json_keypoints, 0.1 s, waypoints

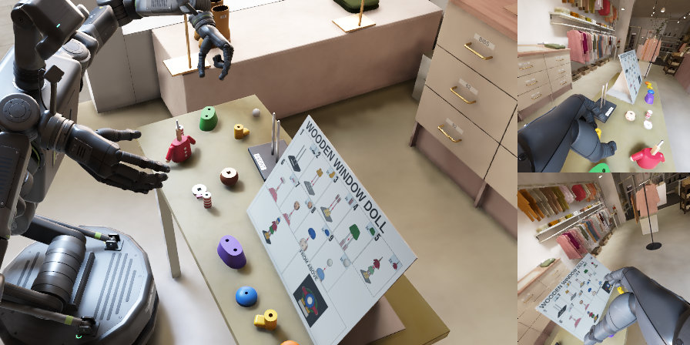R 422 -255 352, 70 52 -49, 58 -81 -2, 96, tips 15 -12 123, 21 106 124, 4 106 125, -13 107 122, -28 104 102. L 475 259 186, -16 -68 -72, -94 32 -10, 28, tips 15 -17 124, 15 -76 125, 6 -43 74, -10 -40 66, -21 -39 60. Base. Camera 647 -947 982, -2 72 -70, 100 4 1
{"right": {"points": [337.2, -317.0, 410.9, 387.9, -207.7, 353.9, 455.3, -302.1, 351.0], "thumb": [14.9, -12.0, 123.1], "index": [21.1, 105.6, 124.2], "middle": [3.9, 106.3, 125.3], "ring": [-12.6, 106.7, 121.6], "little": [-28.2, 104.4, 102.2]}, "left": {"points": [493.9, 340.6, 272.0, 452.5, 266.7, 183.6, 497.6, 251.1, 188.5], "thumb": [15.1, -16.8, 124.5], "index": [15.2, -76.1, 125.1], "middle": [6.4, -43.5, 74.3], "ring": [-9.9, -40.1, 66.1], "little": [-21.3, -38.8, 60.0]}, "base": [0.0, 0.0, 0.000]}

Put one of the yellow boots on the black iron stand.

{"right": {"points": [336.8, -317.0, 410.9, 387.6, -207.7, 354.0, 455.1, -302.0, 351.1]}, "left": {"points": [517.7, 326.0, 260.9, 465.0, 264.2, 169.2, 507.4, 240.9, 173.4], "thumb": [15.1, -16.5, 124.4], "index": [15.0, -75.7, 125.3], "middle": [6.3, -42.8, 74.4], "ring": [-9.8, -40.2, 66.6], "little": [-20.6, -38.8, 60.0]}, "base": [0.0, -0.2, 0.000]}
